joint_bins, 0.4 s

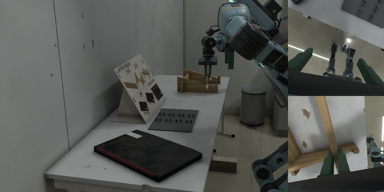R joints 140 95 -103 113 -90 93 -63, 382 -519 99, 0 0 -100, -99 16 0, 11. L joints 154 39 -79 123 128 -101 90, 337 141 311, 0 0 -100, 0 -100 0, 110. Torso joints 313. Base. Camera 517 1606 609, 12 -95 -28, -99 -11 -4

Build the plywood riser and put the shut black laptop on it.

119 128 123 127 123 115 127 1 128 128 128 128 128 128 128 255 128 128 128 128
